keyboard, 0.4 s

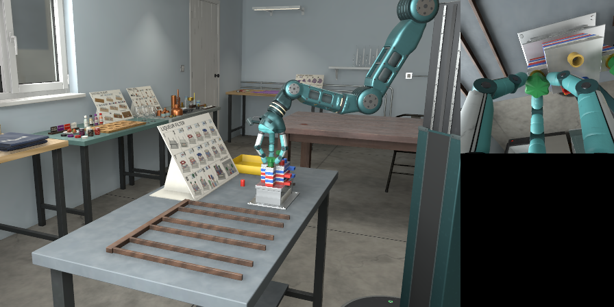R 146 348 1473, 0 100 0, 91 0 41, 30, tips 0 -24 153, 21 12 153, -19 11 154. Base. Camera 1316, 0 22 98, 100 -1 0

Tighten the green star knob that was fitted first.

> s1 z14 thumb 0 -8 0 index 5 3 0 middle -9 6 0
